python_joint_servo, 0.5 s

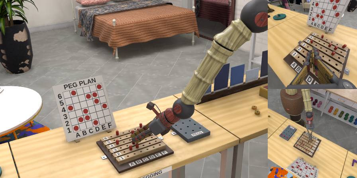R joints -49 21 56 74 -138 23 -26, 577 514 78, 66 36 -66, 48 -88 1, 0. Torso joints 291. Camera -404 1189 851, 75 -52 -41, -59 -81 -5
arm.servo_j([-0.853, 0.364, 0.971, 1.291, -2.404, 0.408, -0.457])
arm.gripper.move(0.000)
torso.move(0.291)

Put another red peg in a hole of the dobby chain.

arm.servo_j([-0.768, 0.212, 1.018, 1.416, -2.400, 0.429, -0.430])
arm.gripper.move(0.018)
